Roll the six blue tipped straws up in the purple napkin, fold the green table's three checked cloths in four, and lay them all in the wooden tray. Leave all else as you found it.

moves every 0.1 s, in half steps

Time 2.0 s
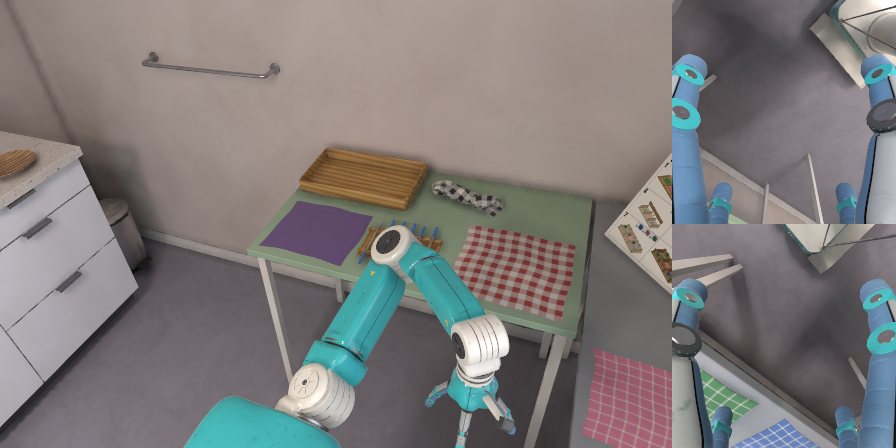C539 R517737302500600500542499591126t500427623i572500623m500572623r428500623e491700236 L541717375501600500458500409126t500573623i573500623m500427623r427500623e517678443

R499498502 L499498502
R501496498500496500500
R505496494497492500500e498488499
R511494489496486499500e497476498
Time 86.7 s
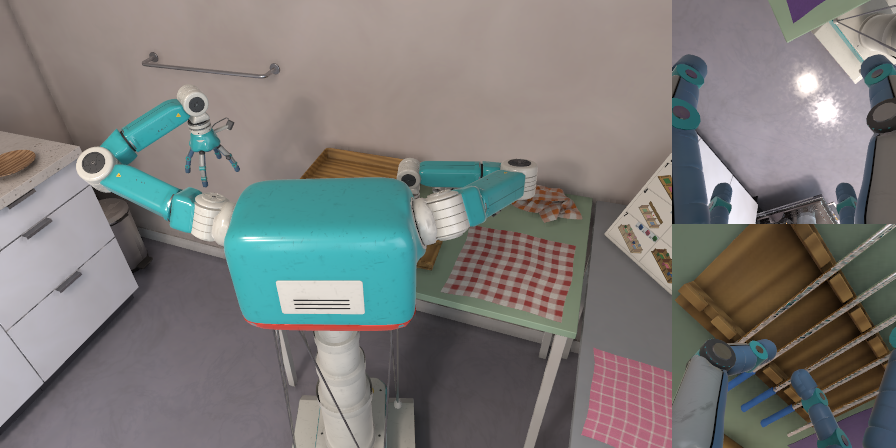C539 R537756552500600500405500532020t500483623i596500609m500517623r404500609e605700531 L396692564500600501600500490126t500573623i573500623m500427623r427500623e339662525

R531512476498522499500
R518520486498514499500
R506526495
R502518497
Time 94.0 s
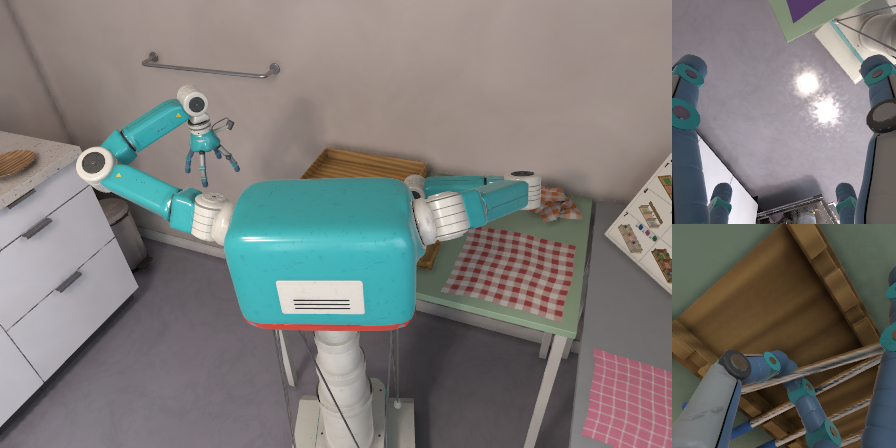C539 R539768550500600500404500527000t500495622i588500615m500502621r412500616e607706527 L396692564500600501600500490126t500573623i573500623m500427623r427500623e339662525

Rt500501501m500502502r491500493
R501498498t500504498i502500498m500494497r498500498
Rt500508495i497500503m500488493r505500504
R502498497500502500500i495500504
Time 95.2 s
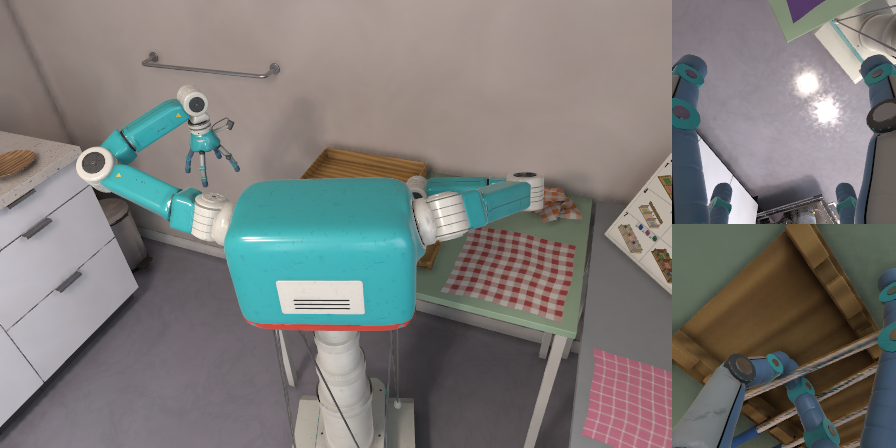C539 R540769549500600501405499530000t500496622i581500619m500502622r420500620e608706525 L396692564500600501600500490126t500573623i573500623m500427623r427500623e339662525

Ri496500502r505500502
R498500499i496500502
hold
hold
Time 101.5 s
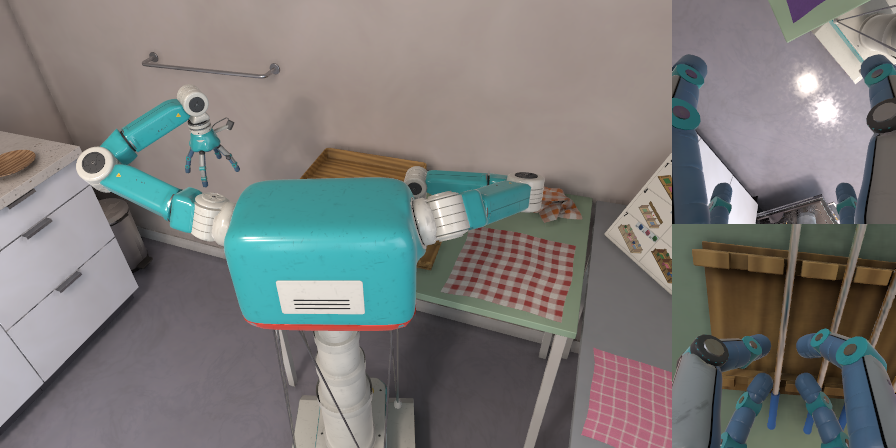C539 R540762551500600500456501590030t500478623i521500623m500522623r479500623e608706525 L396692564500600501600500490126t500573623i573500623m500427623r427500623e339662525

R501500498500514500500
R501498498500512500500
R500498497500508500500
hold
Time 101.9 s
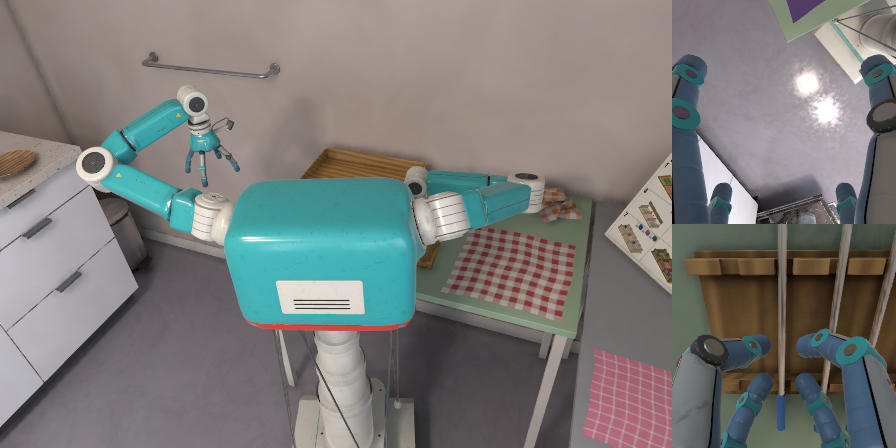C539 R541762551500600499464501593030t500478623i521500623m500522623r479500623e608707525 L396692564500600501600500490126t500573623i573500623m500427623r427500623e339662525

hold
hold
R500504500502500501500
R502512501
R503520500
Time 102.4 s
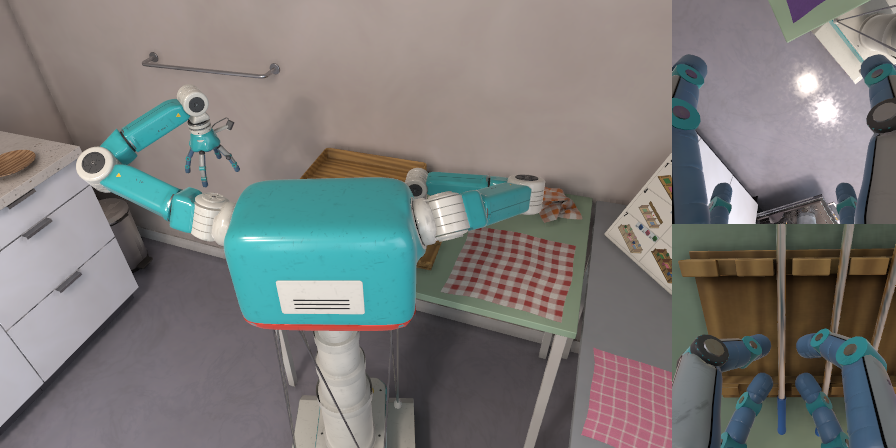C539 R541764551500600500465500594030t500478623i521500623m500522623r479500623e608708524 L396692564500600501600500490126t500573623i573500623m500427623r427500623e339662525

R503522500
R503520500
R501516498
R500508500502502501500
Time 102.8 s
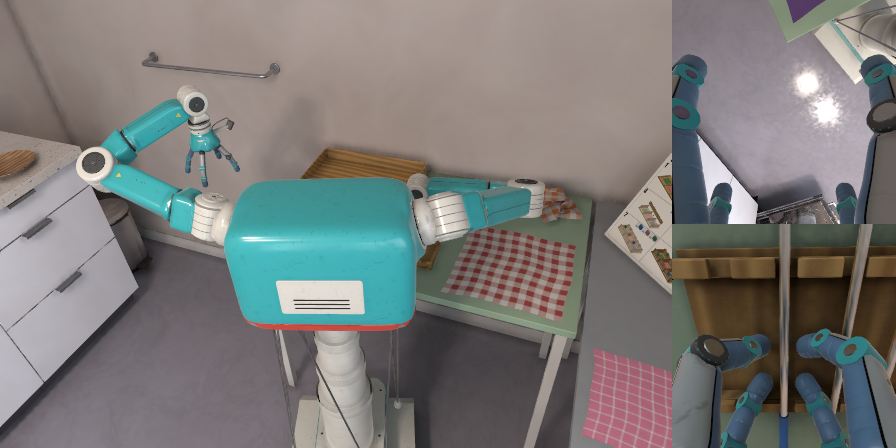C539 R541769551500600500465500594030t500478623i521500623m500522623r479500623e608710523 L396692564500600501600500490126t500573623i573500623m500427623r427500623e339662525

hold
hold
hold
Rt500509500i492500500m500491500r507500500
Rt500502499i497500499m500497499r502500499
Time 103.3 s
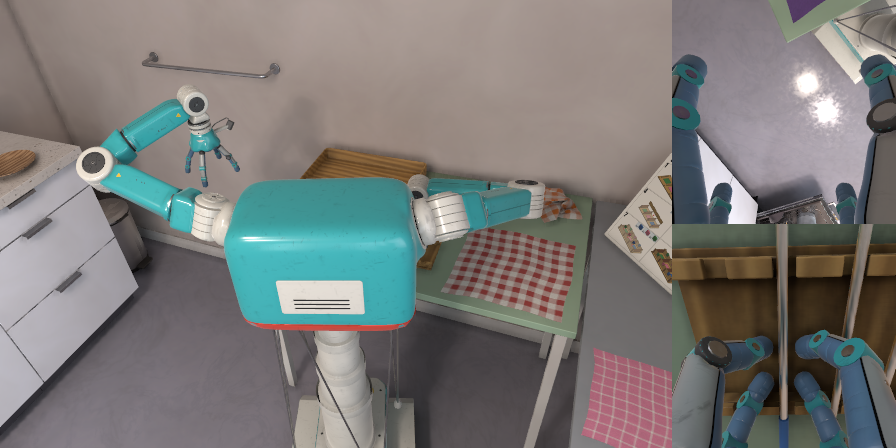C539 R541769551499600500466499594023t500482623i519500623m500519624r481500623e608710523 L396692564500600501600500490126t500573623i573500623m500427623r427500623e339662525

Rt500506497i491500496m500491496r508500497
Rt500505500i495500500m500495500r504500501
Rt500502501i498500501m500497501r502500501
Rt500502502i499500502m500498502r502500502
Rt500501500i499500500m500499500r501500500
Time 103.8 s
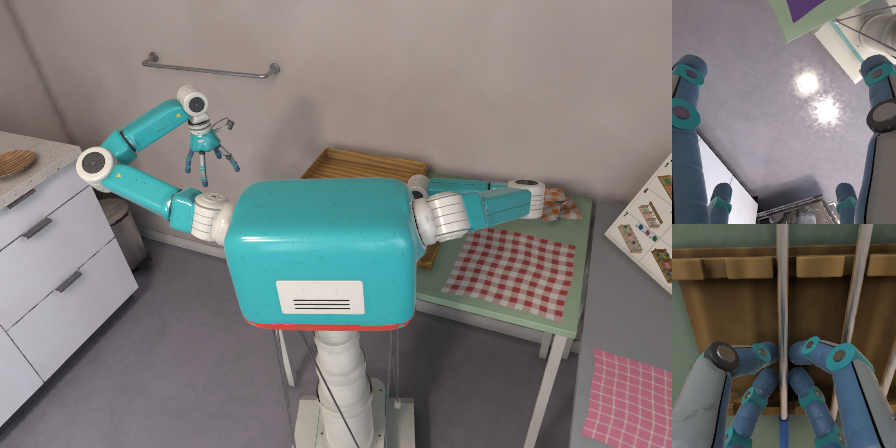C539 R541769551499600500466499594014t500486623i514500623m500513623r485500623e608710523 L396692564500600501600500490126t500573623i573500623m500427623r427500623e339662525

Rt500505498i493500497m500493497r507500497
Rt500502499i498500499m500497499r502500499
Rt500504498i495500497m500494497r506500497
Rt500505497i493500496m500492496r508500496
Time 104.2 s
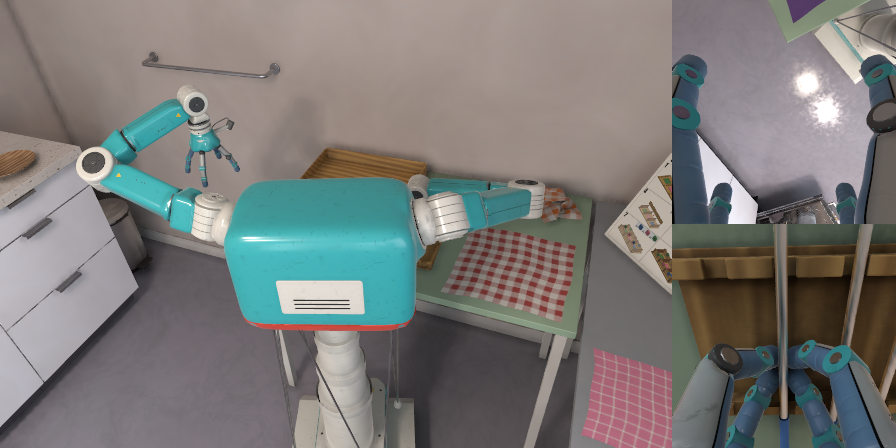C539 R541769551499600500466499594006t500489622i510500621m500509622r489500622e608710523 L396692564500600501600500490126t500573623i573500623m500427623r427500623e339662525

Rt500505498i494500497
Rt500503499r505500498
Rm500496498
Rt500497502i504500503m500505503r495500503
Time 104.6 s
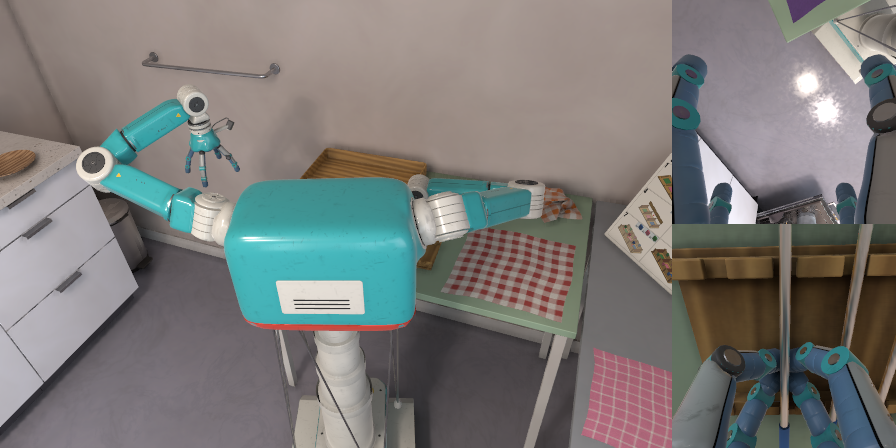C539 R541769551499600500466499594001t500492621i508500620m500506620r493500620e608710523 L396692564500600501600500490126t500573623i573500623m500427623r427500623e339662525

Rt500499501i501500501m500500501r499500501
Rt500503498i495500498m500494497r505500498
Rt500498501i502500502m500503501r498500502
R501494498i503500502
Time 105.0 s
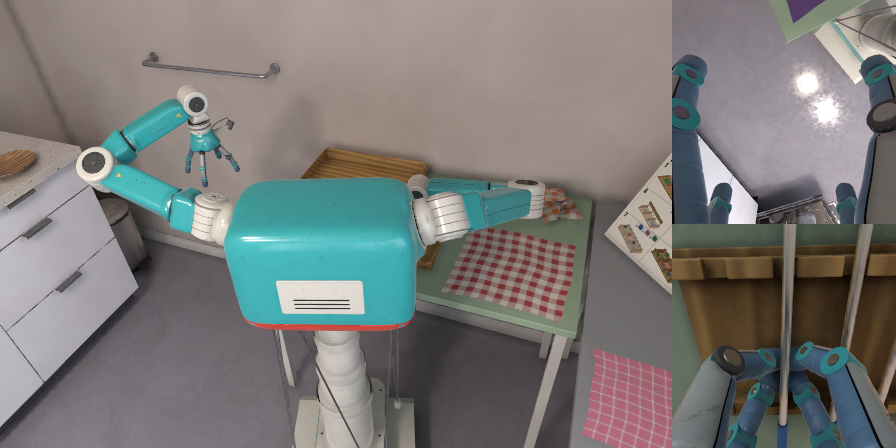C539 R541769551499600500466499594003t500491621i509500622m500507621r492500621e608710523 L396692564500600501600500490126t500573623i573500623m500427623r427500623e339662525

R501492498
hold
Rr499500500
hold
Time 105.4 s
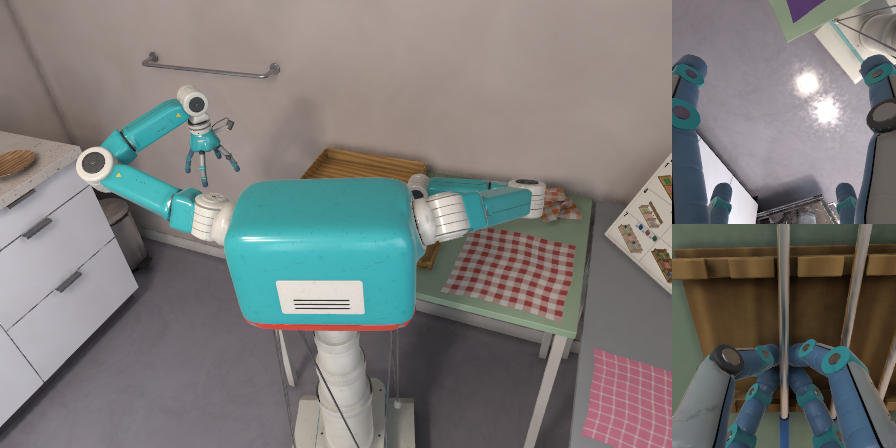C539 R541768551499600500466499594010t500488623i511500623m500511623r489500623e609710523 L396692564500600501600500490126t500573623i573500623m500427623r427500623e339662525

hold
hold
R500492500
R500486500
R500482497
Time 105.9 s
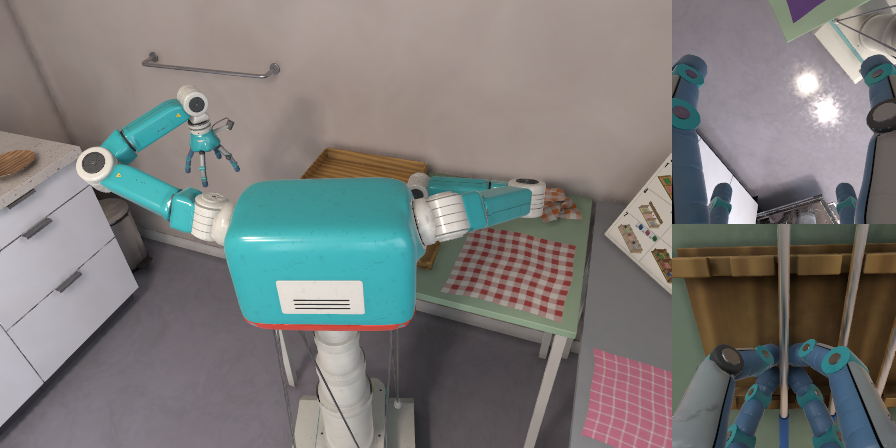C539 R541768551499600500466500594010t500488623i511500623m500512623r489500623e609709523 L396692564500600501600500490126t500573623i573500623m500427623r427500623e339662525

R500480497
R500480500
R500484500
hold
